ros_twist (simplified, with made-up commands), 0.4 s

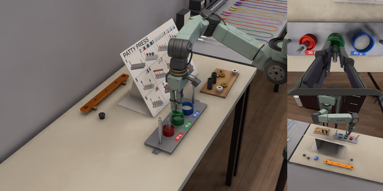R 524 351 960, 0 0 -100, 0 -100 0, 16. Base. Camera 51 1339 1756, 44 -70 -56, -86 -51 -4

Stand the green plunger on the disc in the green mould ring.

twist: {linear: {x: -0.004, y: -0.003, z: -0.031}, angular: {x: 0.00, y: 0.00, z: 0.00}}
gripper: {position: 0.011}
cmd_vel: {linear: {x: 0.000, y: 0.000}, angular: {z: 0.000}}
